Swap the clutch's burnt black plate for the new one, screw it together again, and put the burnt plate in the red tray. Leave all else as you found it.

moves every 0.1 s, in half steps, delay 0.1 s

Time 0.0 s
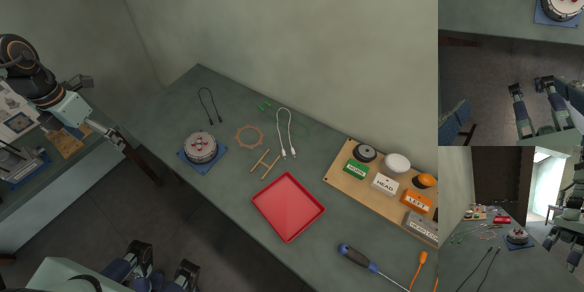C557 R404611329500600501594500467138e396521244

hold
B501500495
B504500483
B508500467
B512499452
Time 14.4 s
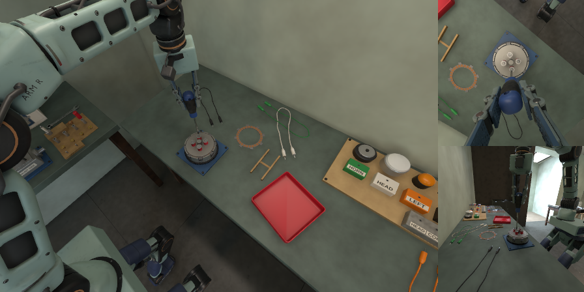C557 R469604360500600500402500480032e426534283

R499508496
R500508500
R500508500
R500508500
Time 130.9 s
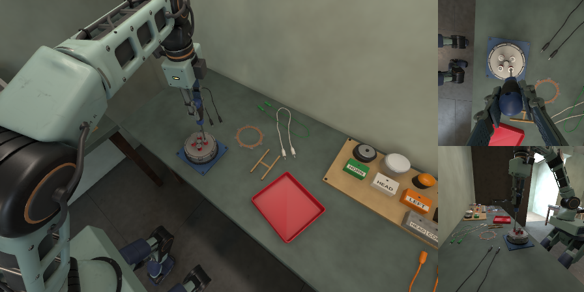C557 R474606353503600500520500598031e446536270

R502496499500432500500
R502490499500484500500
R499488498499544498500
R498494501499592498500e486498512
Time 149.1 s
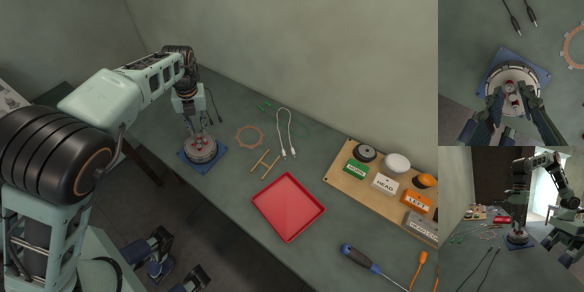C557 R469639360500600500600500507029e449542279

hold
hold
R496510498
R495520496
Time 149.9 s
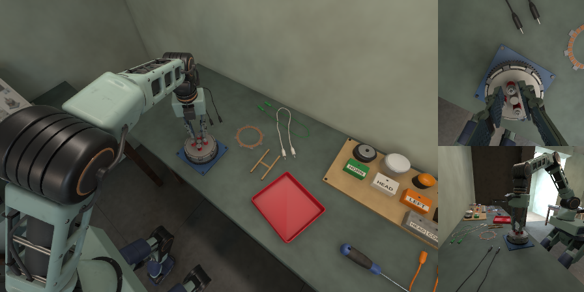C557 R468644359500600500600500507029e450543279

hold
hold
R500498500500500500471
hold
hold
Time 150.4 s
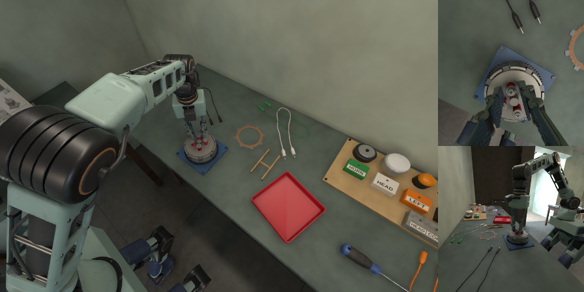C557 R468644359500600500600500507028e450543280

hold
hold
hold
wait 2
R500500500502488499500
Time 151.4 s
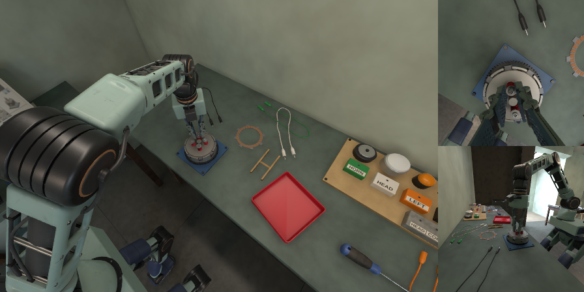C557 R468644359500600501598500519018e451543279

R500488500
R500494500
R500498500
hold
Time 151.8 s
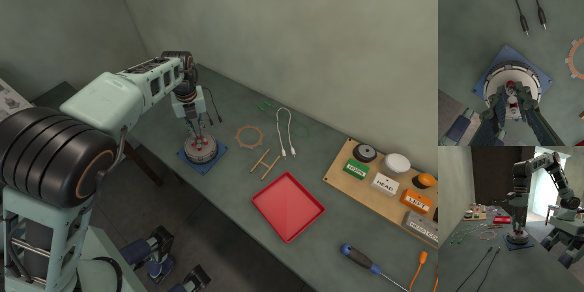C557 R468642359500600501598500521018e450543278

hold
R498490501
R493478500
R469468497
R442468494
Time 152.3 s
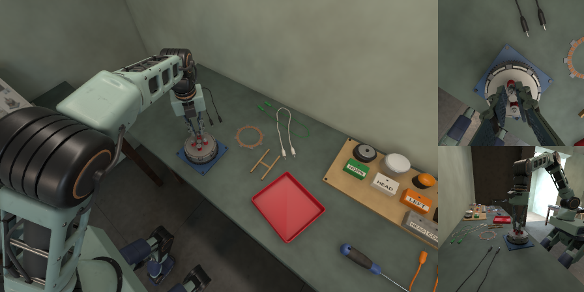C557 R467640359500600501598500521018e449542278

R414476492
R395492490498500501500
R393516489
R401542491e480494509
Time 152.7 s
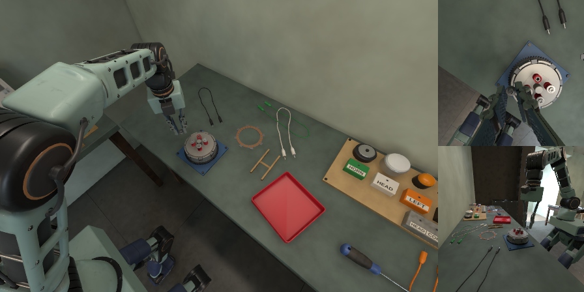C557 R450635358501600501598499521018e441536275

R425572494
R452590497
R474588498
R489570498
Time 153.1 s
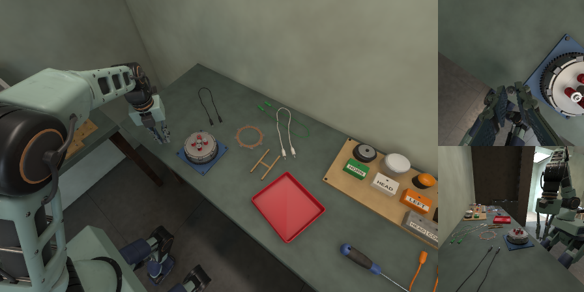C557 R433649356500600500598500521018e439537280

R497544499
R500528500
R500518500
R500512500
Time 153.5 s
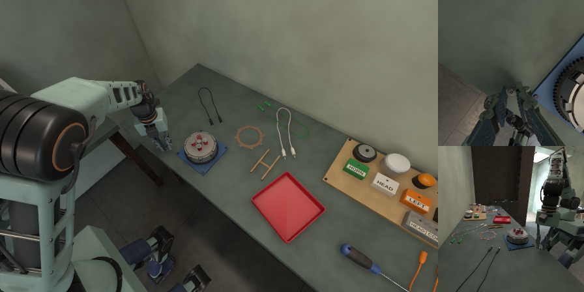C557 R432660356500600500598500521018e440540285

R502508499
hold
hold
R500500500
hold
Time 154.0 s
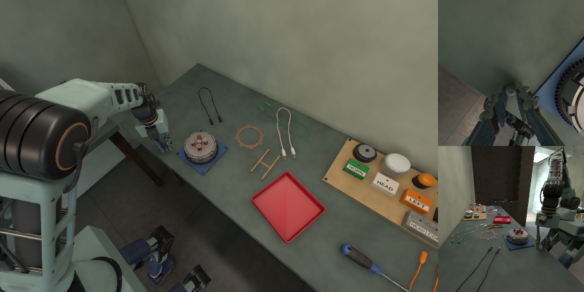C557 R432661356500600501598500521017e440541285

hold
hold
R500500500500500500511
hold
hold
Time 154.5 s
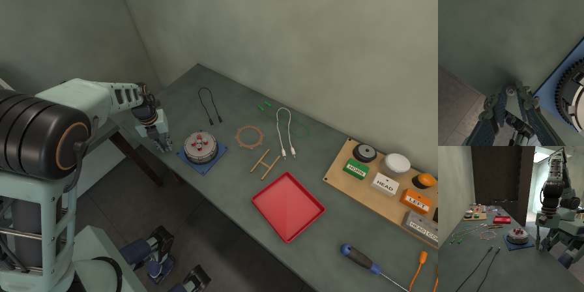C557 R432661356500600500598500521023e440541285

hold
hold
hold
hold
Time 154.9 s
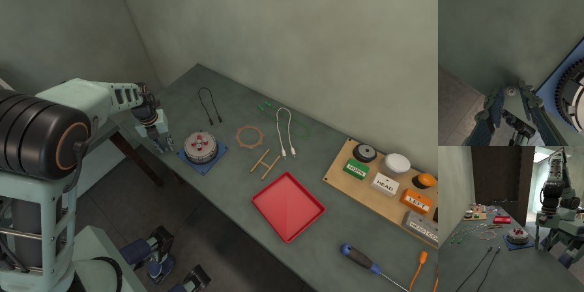C557 R432661356500600500598500521029e440541285

hold
R500488500
R503472501
R509442499
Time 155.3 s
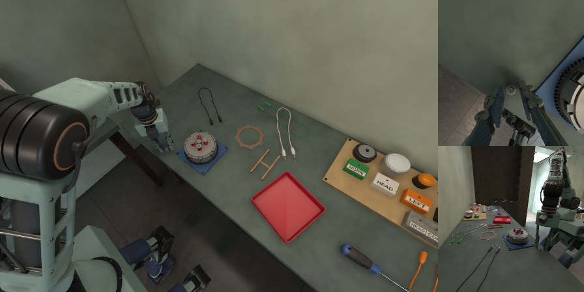C557 R432660356500600500598500521029e440540285

R517418496500502500500
R548414489500506500500
R582426482500508500500
R608454473498510501500
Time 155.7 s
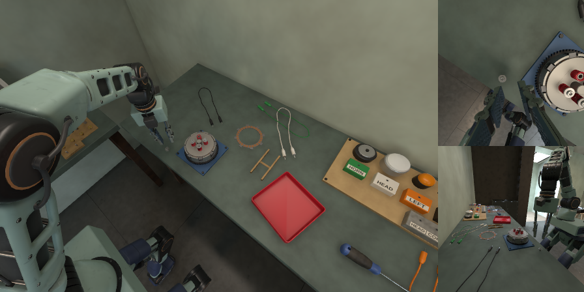C557 R439643354500600501598500518029e438535277

R620480470498512501500
R614498472497512499500
R592506478499510498500
R557516487499506498500
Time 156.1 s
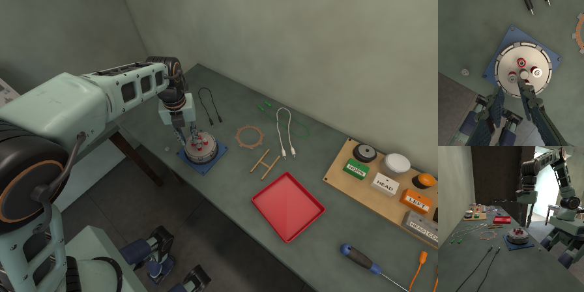C557 R463639348500600500600500510029e443535271

R527524493
R508528497
R502522499
R498512501
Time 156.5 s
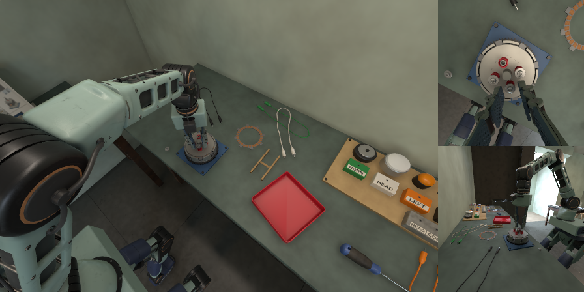C557 R469644347500600499600500508029e447537271

R498504501
hold
hold
R500498500500502500500
R500496500e505500494
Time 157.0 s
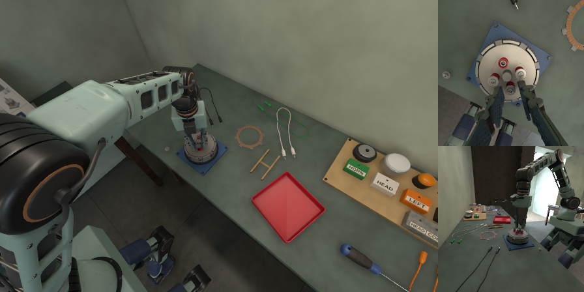C557 R469645347500600500600500508029e447537271

hold
hold
hold
R498500501500500500471
hold
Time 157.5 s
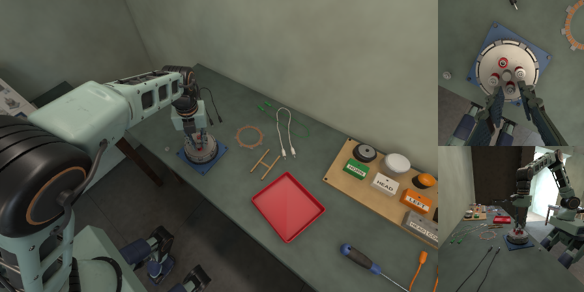C557 R469644347500600500600500507029e448537271

R500500500
hold
hold
hold
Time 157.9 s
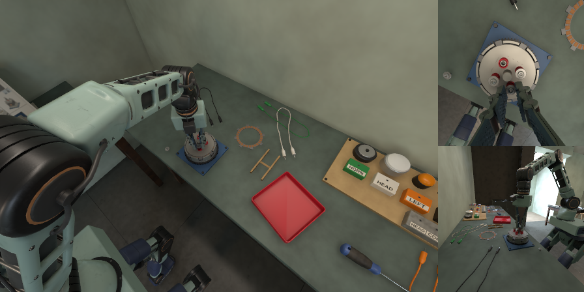C557 R469644347500600500600500507018e448537271

hold
hold
R500500500500488500500
R500500500503476501500
R500496500501480502500
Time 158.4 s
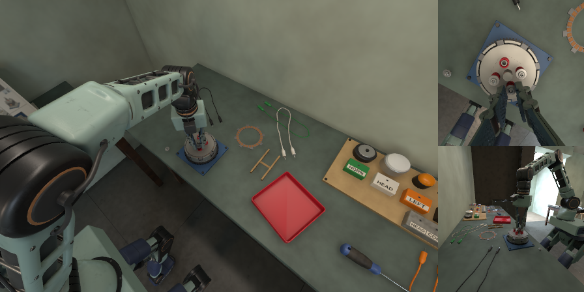C557 R469644347500600500599500513017e448537271

R500490500500488500500
R500488500
R500488500
R500494500
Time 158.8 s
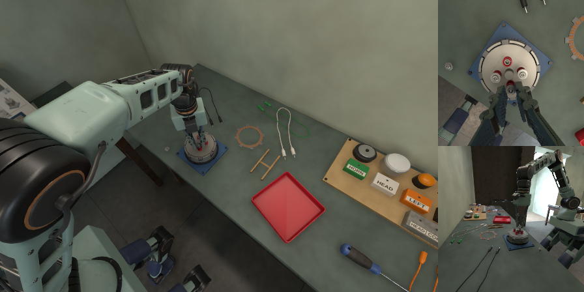C557 R469642347500600500598500521017e448537270

hold
hold
R496488501
R486474505
R458468520
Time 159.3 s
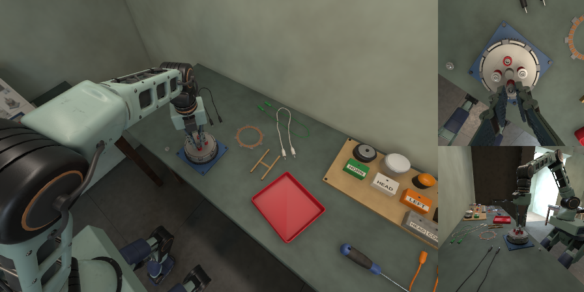C557 R468641347500600500598500521017e447536269

R425472533
R400482542
R388488546
R382494551
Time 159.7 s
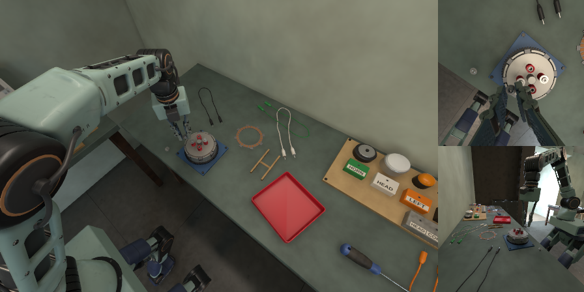C557 R454635353500600500598500521017e441534272

R380502552
R382514551
R388530549e481526557
R399554544
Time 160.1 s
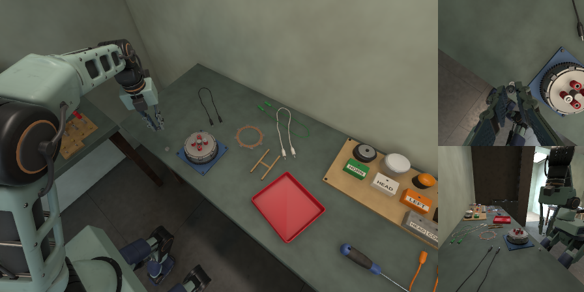C557 R428636365501600500598500521017e434537283

R414576538
R442586526
R470582513
R491564504
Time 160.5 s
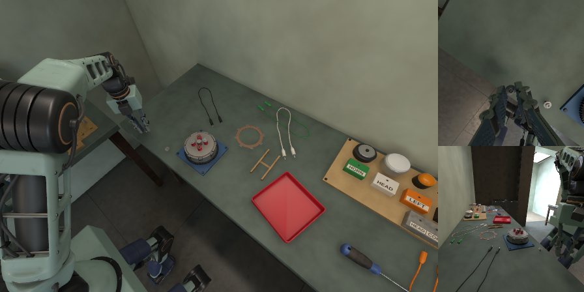C557 R410650373500600500598500521017e431545296

R498540501
R502524499
R502516499
R500510500
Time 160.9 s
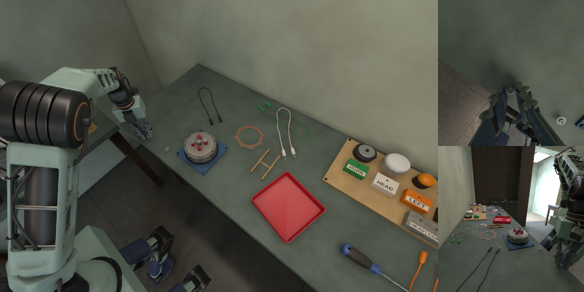C557 R409661374500600500598500521017e431548300

hold
hold
R500502500
hold
hold
hold
R500500500
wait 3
R500500500500500500511
hold
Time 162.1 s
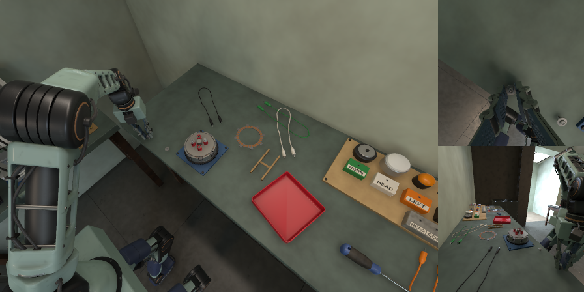C557 R409661373500600501598500521017e431548300

hold
hold
hold
hold
R500490500
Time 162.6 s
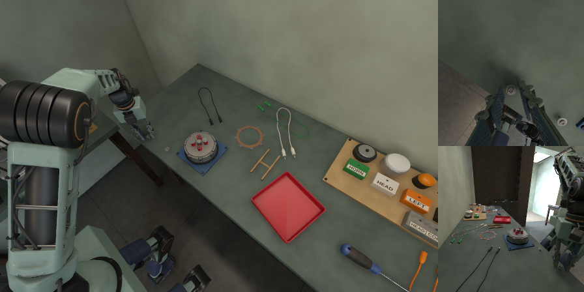C557 R409661373500600501598500521029e431548300

R502478499
R506452498500506500500
R518430495500516500500
R548426481500544500500
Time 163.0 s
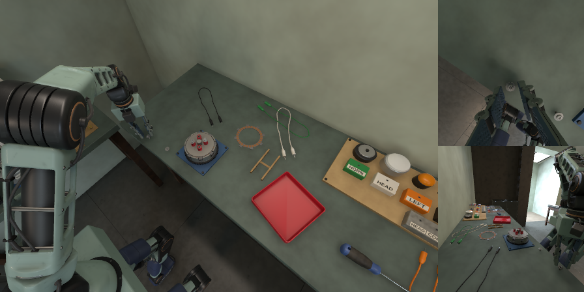C557 R409656373500600501598500519029e431546298

R577436471499570498500
R595454465497586499500
R601472464498592501500
R605486461500596500500
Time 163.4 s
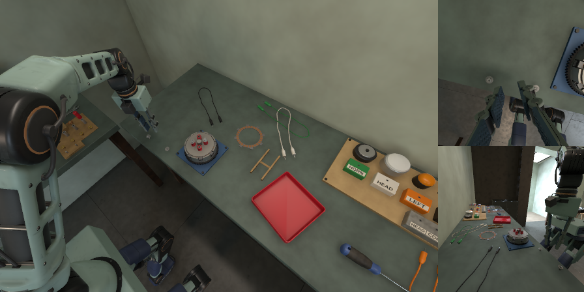C557 R424642368500600500596500474029e430538287

R602490461499594498500
R604494460497594499500
R600496462499590498500e516496481
R589500467499582498500
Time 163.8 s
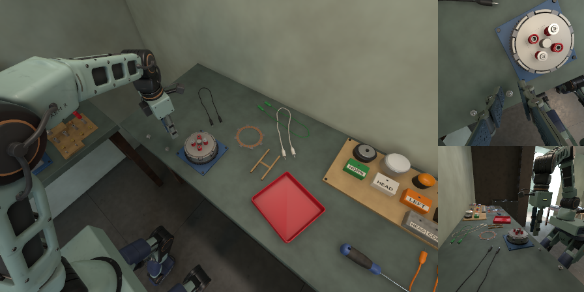C557 R446639359500600500555500416029e431534280

R572502474499566498500
R543514485500540500500
R517524493500514500500
R503526498499502498500
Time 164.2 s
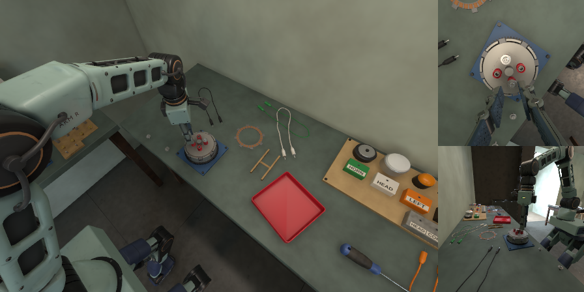C557 R462640353499600500509500400029e435534278

R501520502
R498510501
hold
R500500500
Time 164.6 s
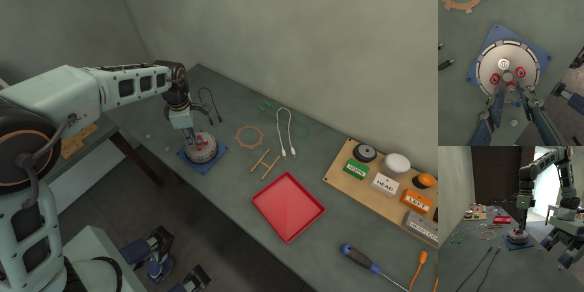C557 R462645353500600499508499400029e435535280

R500500500
R500500500500500500471
hold
hold
hold
